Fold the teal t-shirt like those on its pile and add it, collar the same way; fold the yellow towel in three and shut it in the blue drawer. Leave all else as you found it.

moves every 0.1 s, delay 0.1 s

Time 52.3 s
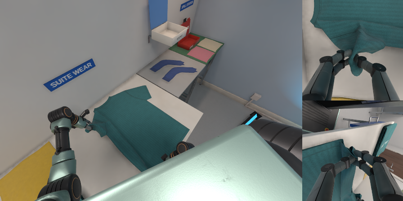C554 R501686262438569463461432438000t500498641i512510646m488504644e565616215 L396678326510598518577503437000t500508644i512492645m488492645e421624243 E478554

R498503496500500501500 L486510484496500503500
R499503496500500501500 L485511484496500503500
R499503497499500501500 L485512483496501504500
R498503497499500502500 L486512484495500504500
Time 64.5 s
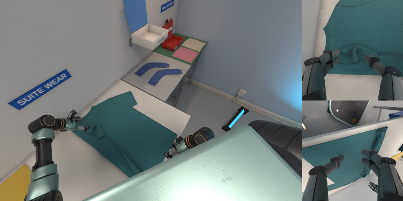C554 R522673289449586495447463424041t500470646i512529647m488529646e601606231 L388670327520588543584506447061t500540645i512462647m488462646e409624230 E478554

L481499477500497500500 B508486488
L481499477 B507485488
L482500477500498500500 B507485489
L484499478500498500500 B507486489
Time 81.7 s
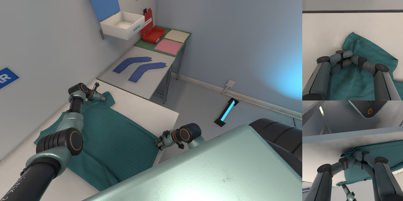C554 R506667301449585510458485411000t500494639i512509642m488509643e568619222 L408667380513587548589511457004t500510640i512488643m488490641e423599277 E478554

R499502497t500486505m500508503 L500503498500500501500t500514505i500491503
R499503498498500501500t500489504i500511504 Lt500506502m500488504
R499503498498500501500t500497502i500503502m500499500 L501505498500500501500t500499501i500503500m500500501
R499503498498500501500t500504499i500497500m500494498 L501506498t500489497i500510497m500510498
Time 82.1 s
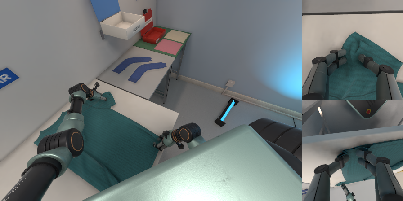C554 R506667300448585508458483411017t500484644i512516645m488520646e569619223 L408667380511586549589513457029t500523644i512477647m488477646e423599277 E478554

R499503498498500501500t500514494i500488496m500487495 L501506498500500501500t500479492i500518494m500520494
R499503497497500501500t500524488i500480492m500480492 L500506498500500501500t500471485i500524490m500527490
Rm500483493 Lt500479489i500518493m500521492
Rt500510496i500489496m500491497 Lt500492498i500508498m500510498
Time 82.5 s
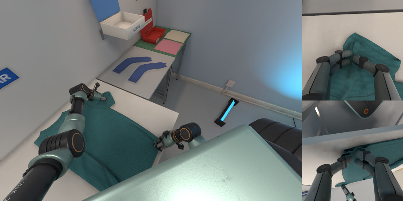C554 R506667299447584506458479412000t500496639i512509643m488508642e570619223 L408667380510586550589515457000t500505638i512493641m488491642e424600276 E478554

Rt500502501i500495499m500497500 Lt500500502i500500502m500505500
Rt500497504i500500502m500501502 Lt500504504i500497503m500502501
Rt500495504i500501502m500502502 Lt500506505i500496503m500501502
Rt500495504i500502502m500502502 L502504498499500500500t500506504i500496502m500500501
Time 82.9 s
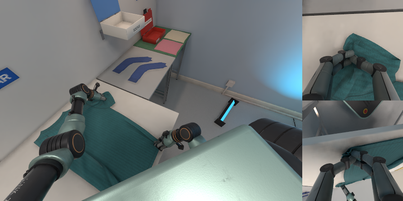C554 R505667299446584506458479412000t500499639i512505642m488506643e570619224 L408667380509586550589515457000t500503639i512495642m488492643e424601276 E478554

Rt500495503i500502502 Lt500505503i500497502m500499502
Rt500495503i500503502m500502501 L502505497i500498502
Rt500496502m500501501 Lt500503501i500498501m500498502
Rt500496502i500504503m500502501 Lt500503501i500498501
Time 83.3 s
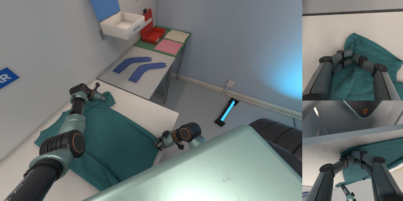C554 R506667299446584505458479412000t500494643i512506643m488508645e570619224 L408667380509586550589516457001t500510643i512491645m488492643e424601276 E478554

Lm500497502
Lt500502501
Rm500501501 Li500498501m500497503
Rt500497502i500505503
Lt500501501
hold
Rt500498501i500504502
L501505498
R500500499t500496501i500505502m500501500 L501502497t500502500i500498500m500495502
